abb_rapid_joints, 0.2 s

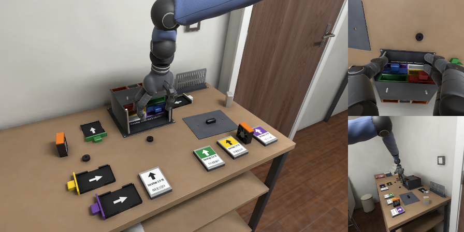R joints 104 23 -115 96 -65 -1 73, 853 -61 907, 20 0 -98, 0 100 1, 92, tips 0 -58 177, 15 56 178, -15 57 178. Torso joints 691. Base. Camera 187 274 1388, 70 -44 -56, -51 -86 4
MoveAbsJ [103.6,22.5,-115.2,95.6,-65.2,-1.0,72.8], vmax, fine, tool0;
g_MoveTo 92.1;
Set_thumb [0.0,-58.2,176.9];
Set_index [15.2,56.2,178.3];
Set_middle [-15.2,56.7,178.2];
Set_torso [690.8];
Set_base [0.0,0.0,0.0];

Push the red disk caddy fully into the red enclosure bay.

MoveAbsJ [104.8,24.6,-115.0,102.3,-66.2,-2.0,77.9], vmax, fine, tool0;
g_MoveTo 93.9;
Set_thumb [0.0,-58.7,176.9];
Set_index [15.2,56.8,178.2];
Set_middle [-15.2,58.5,178.2];
Set_torso [689.5];
Set_base [0.2,0.0,0.0];
